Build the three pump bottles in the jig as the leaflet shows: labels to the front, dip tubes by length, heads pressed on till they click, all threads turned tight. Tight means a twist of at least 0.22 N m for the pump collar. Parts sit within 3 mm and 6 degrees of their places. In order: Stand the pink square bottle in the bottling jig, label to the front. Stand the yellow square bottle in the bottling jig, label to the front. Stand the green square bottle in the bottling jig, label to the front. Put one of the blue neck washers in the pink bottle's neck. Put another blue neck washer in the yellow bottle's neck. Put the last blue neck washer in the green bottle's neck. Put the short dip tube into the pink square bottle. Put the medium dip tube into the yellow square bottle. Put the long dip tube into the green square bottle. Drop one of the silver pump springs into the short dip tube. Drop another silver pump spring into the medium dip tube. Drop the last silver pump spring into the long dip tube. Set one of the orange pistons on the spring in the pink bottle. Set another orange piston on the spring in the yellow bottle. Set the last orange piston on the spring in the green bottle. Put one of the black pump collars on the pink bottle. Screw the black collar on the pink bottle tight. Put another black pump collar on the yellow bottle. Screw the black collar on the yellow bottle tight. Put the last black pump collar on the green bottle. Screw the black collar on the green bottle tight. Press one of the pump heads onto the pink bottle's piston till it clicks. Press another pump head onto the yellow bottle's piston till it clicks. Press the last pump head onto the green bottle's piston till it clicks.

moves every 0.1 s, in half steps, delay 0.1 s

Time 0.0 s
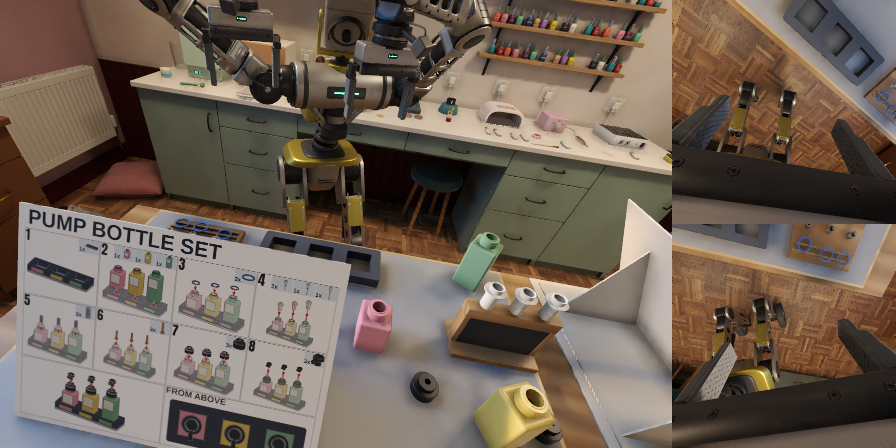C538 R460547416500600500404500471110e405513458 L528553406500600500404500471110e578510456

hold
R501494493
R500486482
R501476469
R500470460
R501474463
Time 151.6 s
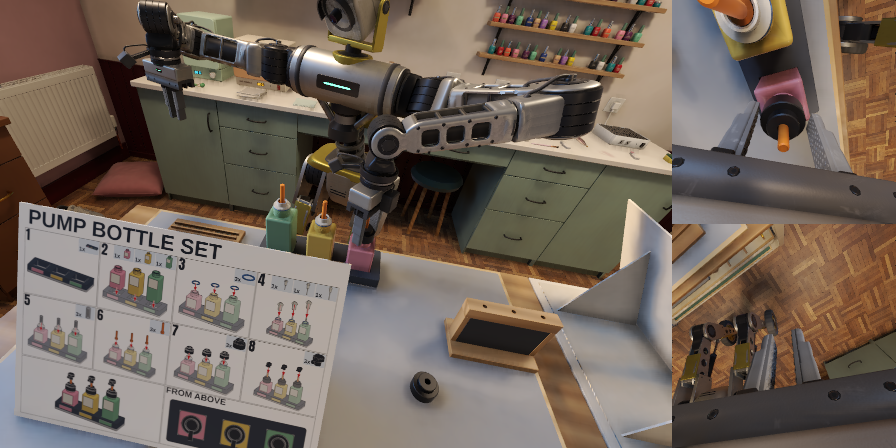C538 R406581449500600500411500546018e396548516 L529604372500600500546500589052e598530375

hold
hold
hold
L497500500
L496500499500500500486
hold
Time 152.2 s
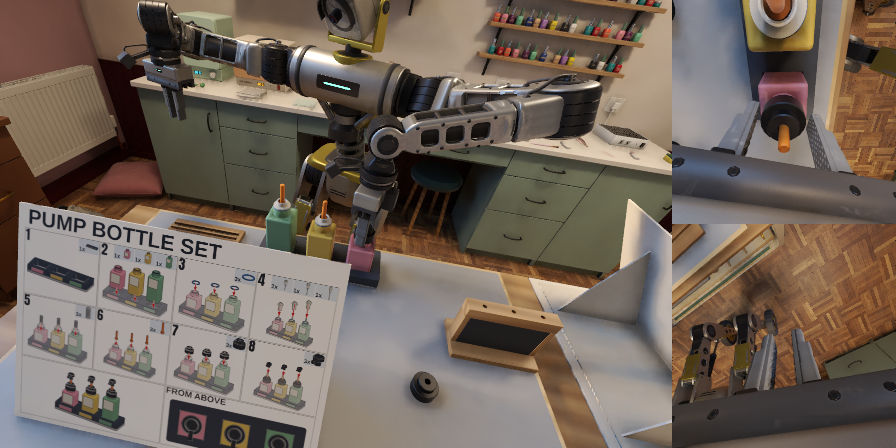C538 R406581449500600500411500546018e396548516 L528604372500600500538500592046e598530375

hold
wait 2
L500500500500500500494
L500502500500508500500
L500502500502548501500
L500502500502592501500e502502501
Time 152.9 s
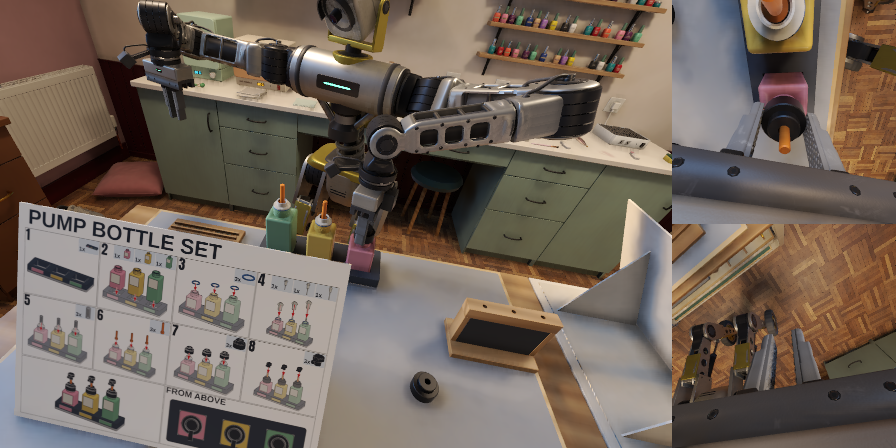C538 R406581449500600500411500546018e396548516 L528604372500600500552500586043e598531375

L500502500500612500500
L500502500500614500500
L498502499500616500500e501504498
L498502499502616501500
L497502500502616501500
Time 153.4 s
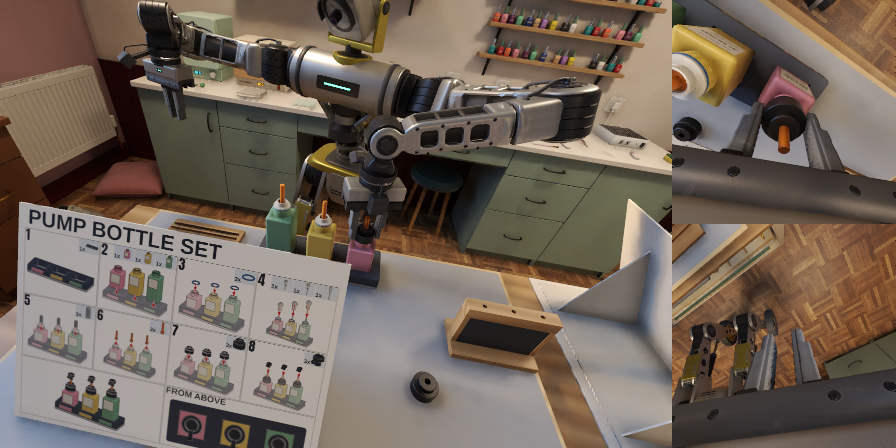C538 R406581449500600500411500546018e396548516 L528604372501600500600499495043e598532375

L499502502499616502500e503506500
L499502502499616502500
L498502499502616501500
L498502499502616501500e503504500
L497502500500614503500
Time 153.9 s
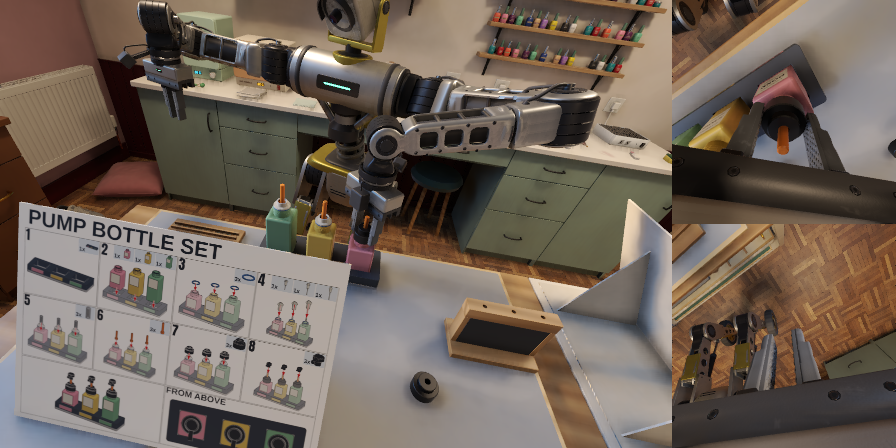C538 R406581449500600500411500546018e396548516 L528604372501600500541500409043e598533375

L499502502499614502500
L500502500500616500500e500504500
L500502500500616500500
L500502500500616500500
L500502500500616500500e503504500
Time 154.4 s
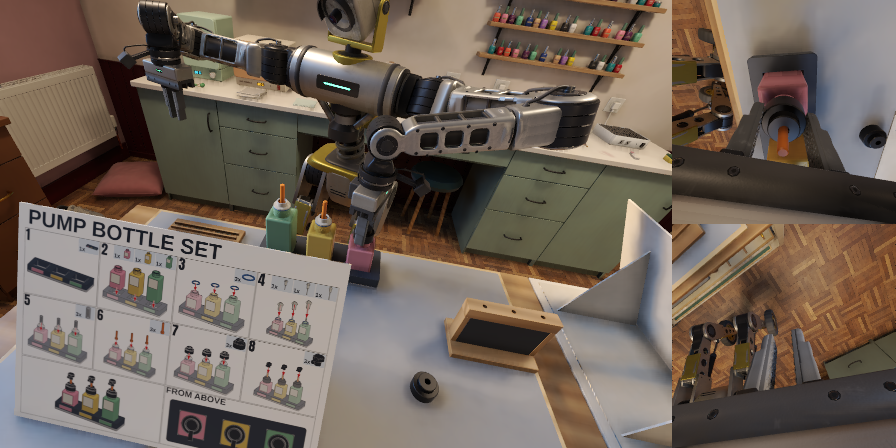C538 R406581449500600500411500546018e396548516 L528604372500600500439500421043e599535374

L498502499500616500500
L498502499500616500500
L498502499500616500500e498502499
L498502499499614502500
L498502499499614502500
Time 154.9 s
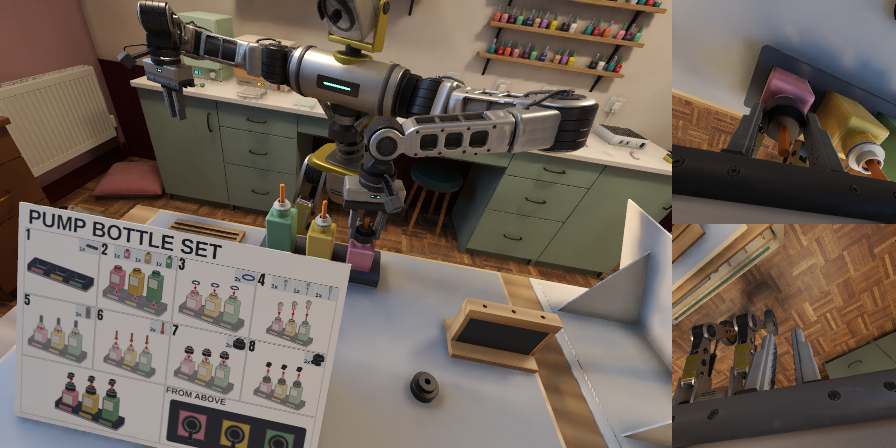C538 R406581449500600500411500546018e396548516 L528604372500600500402500518043e599536374

L498502499500616500500e503500500
L499502502500616500500
L499502502500616500500
L500502500502608501500
L500502500502568501500
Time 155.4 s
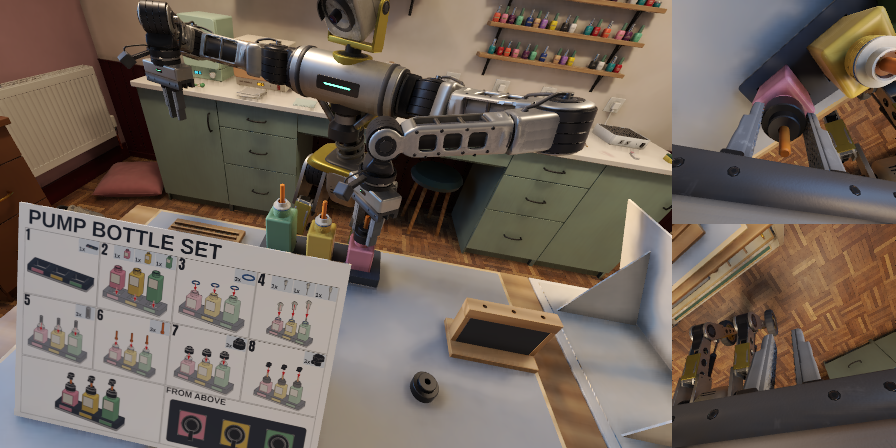C538 R406581449500600500411500546018e396548516 L528605372501600500469500595043e599537374

hold
hold
hold
L499502502499500502510
L499502502499500502509e502494501
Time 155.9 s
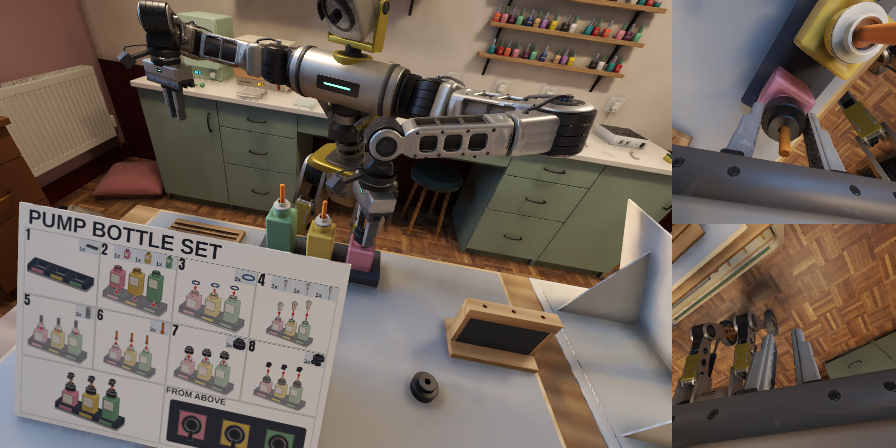C538 R406581449500600500411500546018e396548516 L528605372500600500479500598053e599538374

hold
hold
L501500498500476500500
L501500498500432500500
L500500500502402501500e499496502
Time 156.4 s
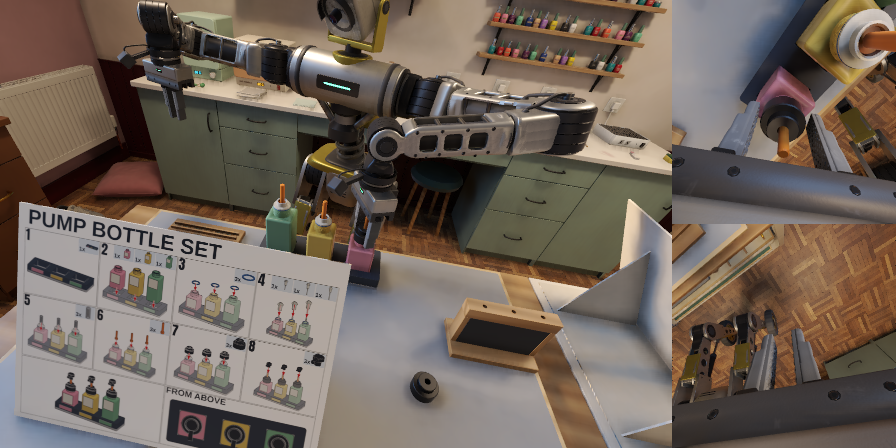C538 R406581449500600500411500546018e396548516 L528605372500600499456500590052e599537374

L498498499502394501500
L500498500500392500500
L500500500500392500500
L500502500500392500500e497492500
L500500500500392500500
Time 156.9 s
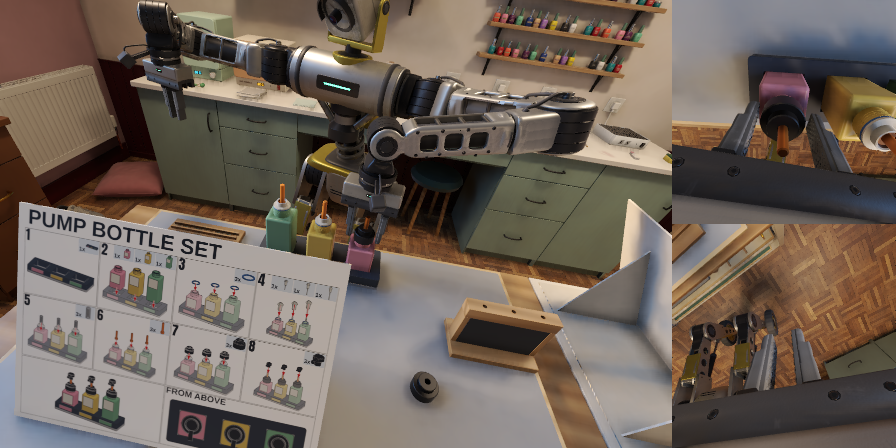C538 R406581449500600500411500546018e396548516 L528605372500600500401500510052e599536374

L500498500500392500500
L500500500502390501500
L500502500502390501500e499494502
L500500500500392500500
L500500500500392500500
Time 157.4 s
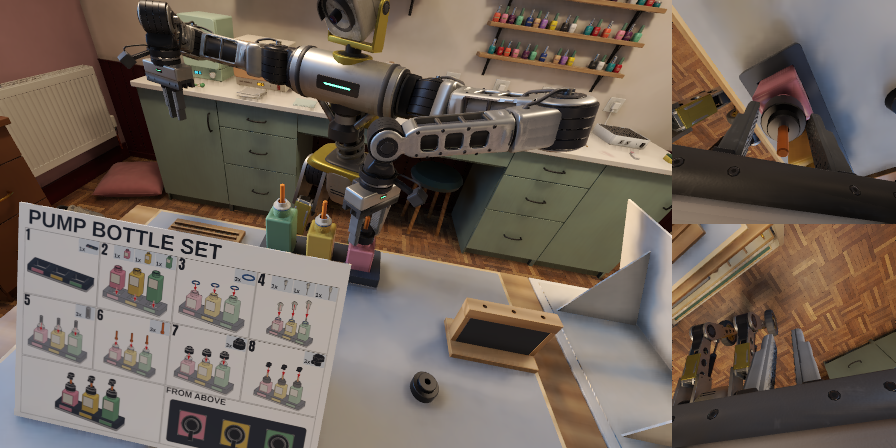C538 R406581449500600500411500546018e396548516 L528605372500600500440500420052e599535374

L500500500500392500500
L500500500500392500500e497492500
L500500500500392500500
L500500500500392500500
L500500500500392500500e499494502
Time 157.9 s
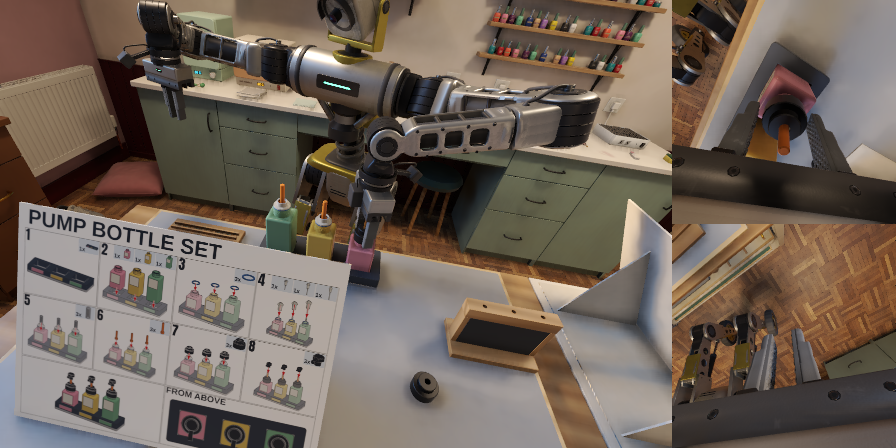C538 R406581449500600500411500546018e396548516 L528605372500600500537500407052e599534374

L500500500500392500500
L500500500500392500500
L500500500500392500500e497494500
L500500500500392500500
L500500500500392500500
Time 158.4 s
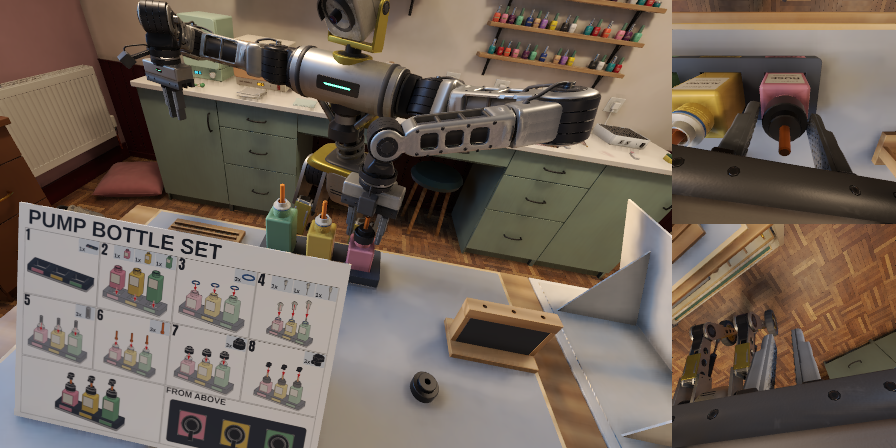C538 R406581449500600500411500546018e396548516 L528605372500600500599500483052e598533375

L500500500500390500500e499490502
L500500500500416500500
L499500502500460500500
L500500500
hold
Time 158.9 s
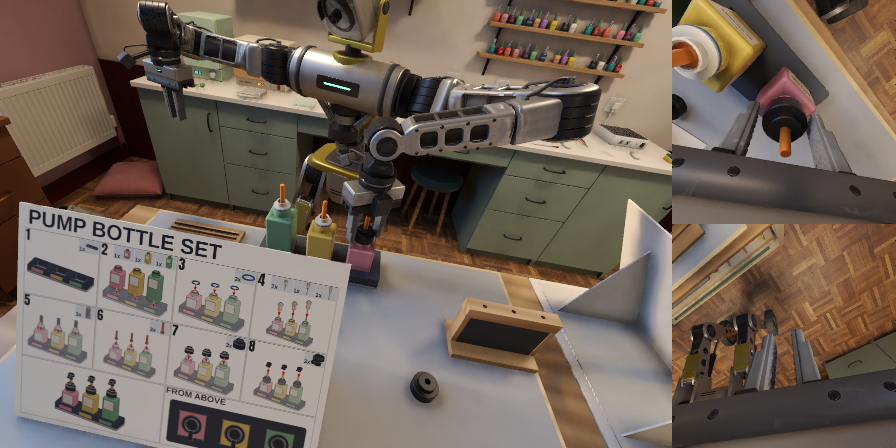C538 R406581449500600500411500546018e396548516 L528605372500600500591500541052e598531375

L500500500
L500500500500500500487
hold
hold
hold
L500500500500524500494
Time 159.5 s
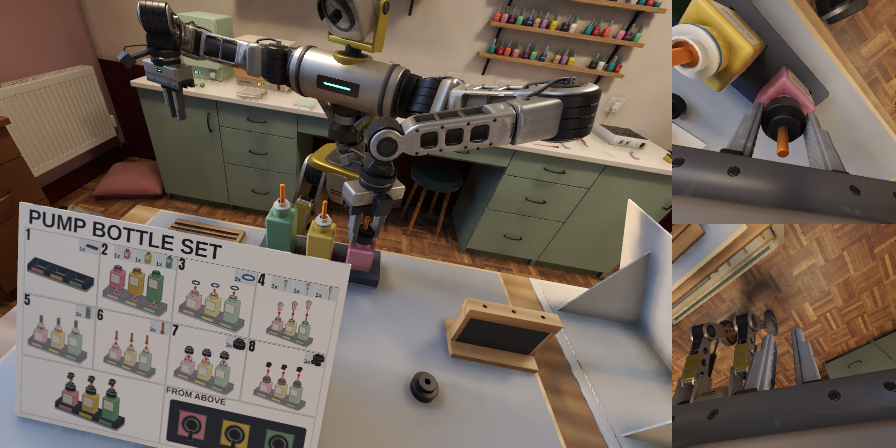C538 R406581449500600500411500546018e396548516 L528605372500600500591500541043e598531375

L500500500500568500500
L500500500500600500500
L500500500500608500500e500502500
L500500500500608500500
L500500500500608500500
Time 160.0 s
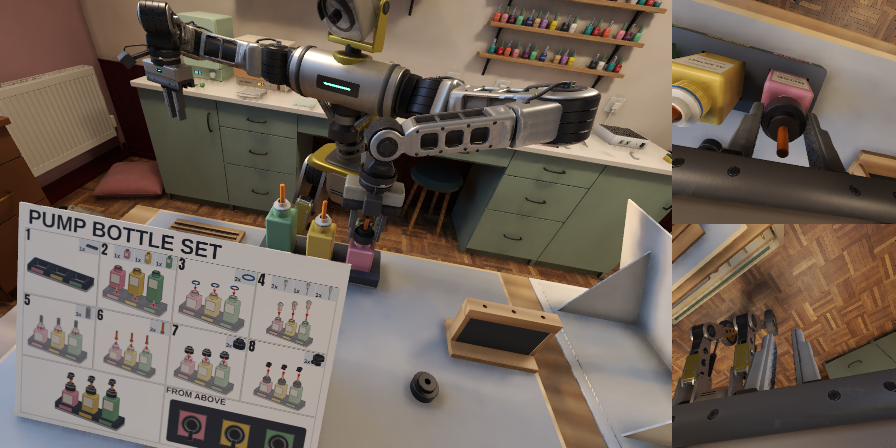C538 R406581449500600500411500546018e396548516 L528605372500600500598500478043e598533375

L498500499500608500500
L498500499499610502500e500502500
L498500499499610502500
L499500502499608502500
L500502500500608500500e503502500
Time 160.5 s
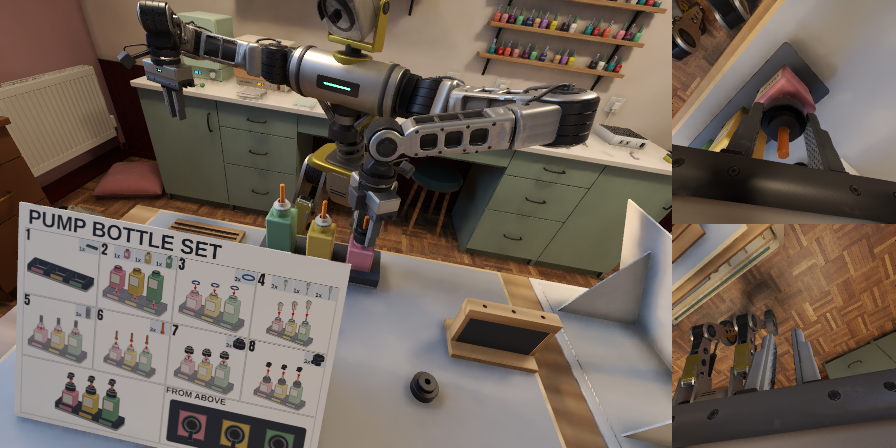C538 R406581449500600500411500546018e396548516 L528605372500600500522500402043e598534374

L500502500500610500500
L498502499500610500500
L498502499500608500500
L498502499500608503500e502502501
L498502499500608503500
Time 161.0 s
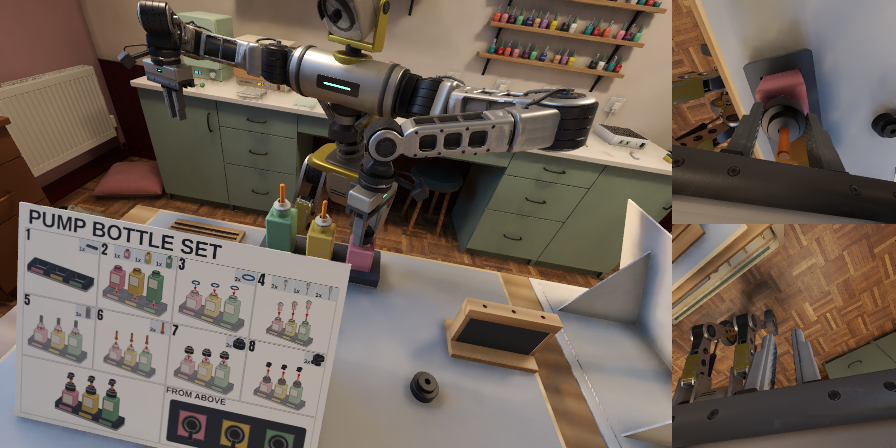C538 R406581449500600500411500546018e396548516 L528605372501600500428501431043e599535374

L497502500499608502500
L497500500499610502500
L497500500500610503500e499500502
L497502500500608503500
L497500500500608503500
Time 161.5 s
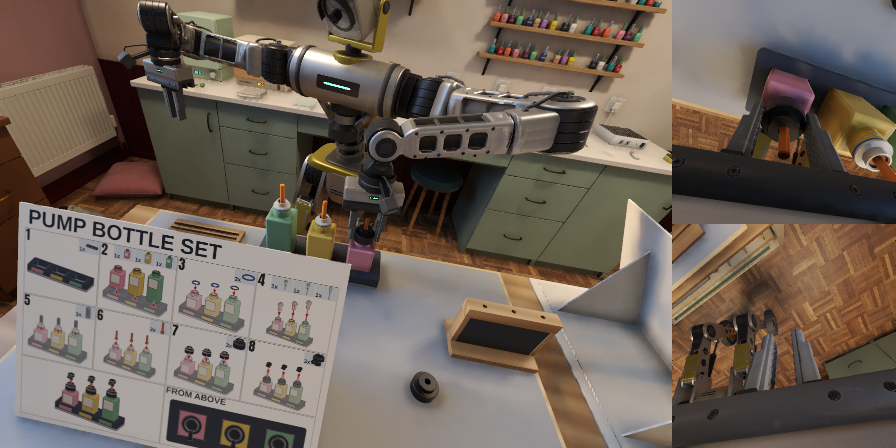C538 R406581449500600500411500546018e396548516 L528605372501600500401501516043e599536374

L499500502502610501500
L499500502502610501500e500504500
L499500502502608501500
L497500500500584503500
L499500502500542503500
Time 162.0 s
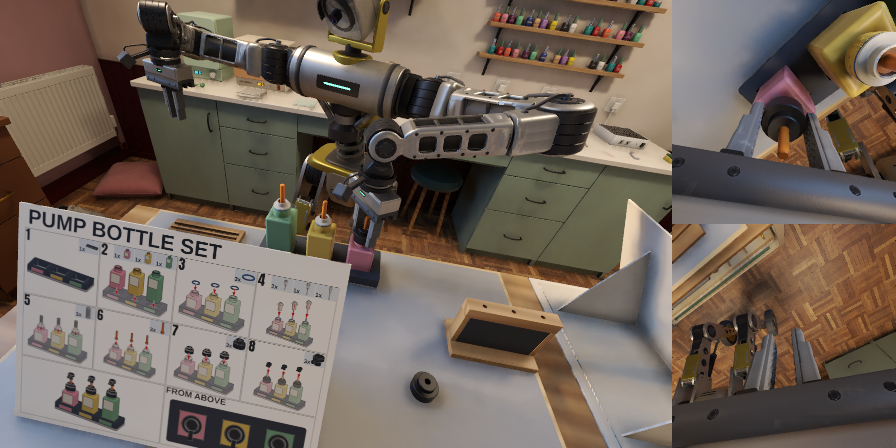C538 R406581449500600500411500546018e396548516 L528605372501600500470500595043e599538374

hold
hold
L500500500500500500510
L500500500500500500509
hold
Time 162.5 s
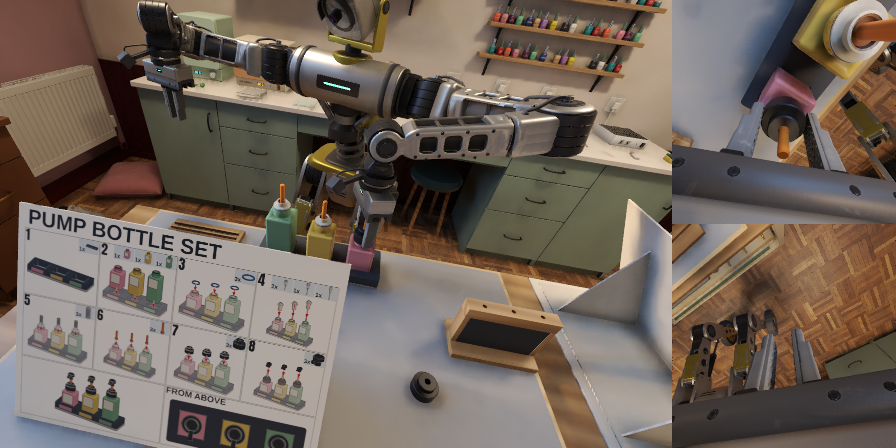C538 R406581449500600500411500546018e396548516 L528605372500600499480501598049e599538374

hold
L500500500500492500500e494492500
L500500500500454500500e494492500
L500500500500414500500
L500500500502394501500
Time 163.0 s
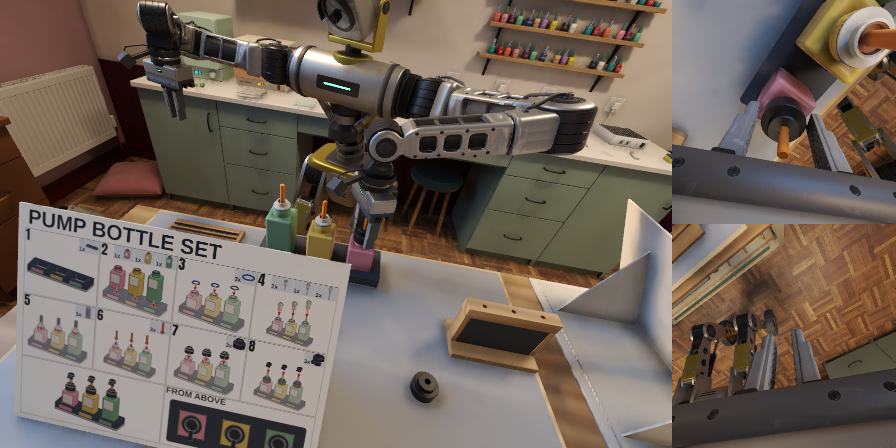C538 R406581449500600500411500546018e396548516 L528605372500600499466501594052e599537374

L500500500502390501500e502496501
L500500500500392500500
L500500500500392500500
L500500500500392500500e497494500
L500500500500392500500
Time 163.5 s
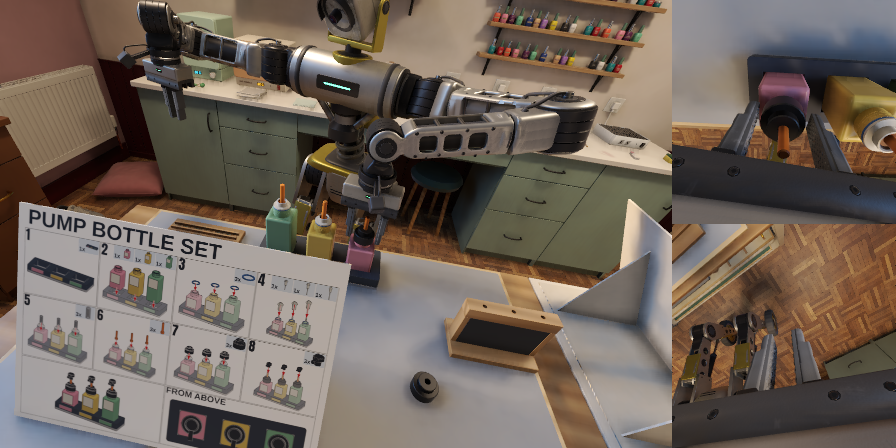C538 R406581449500600500411500546018e396548516 L528605372500600500401500511052e599536374

L500500500500390500500
L500500500502390501500e499496502
L500500500500392500500
L500500500500392500500
L500500500500392500500
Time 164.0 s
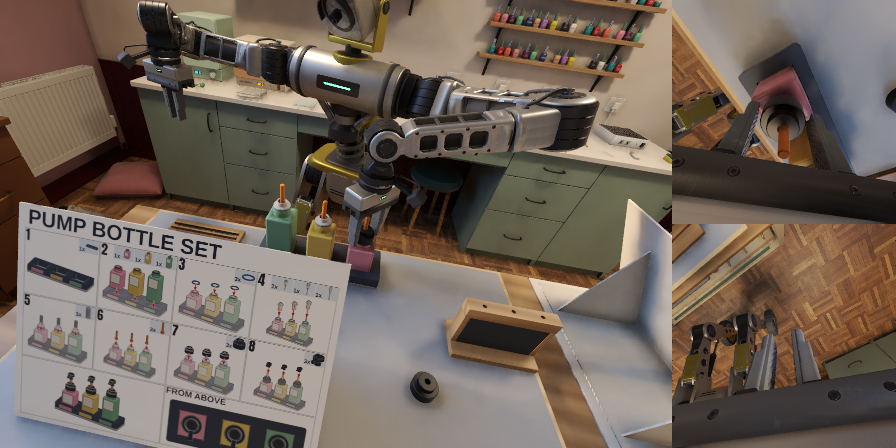C538 R406581449500600500411500546018e396548516 L528605372500600500439500420052e599535374

L500500500500392500500e502492501
L500500500500390500500
L500500500500390500500
L500500500500392500500e497496500
L500500500500392500500
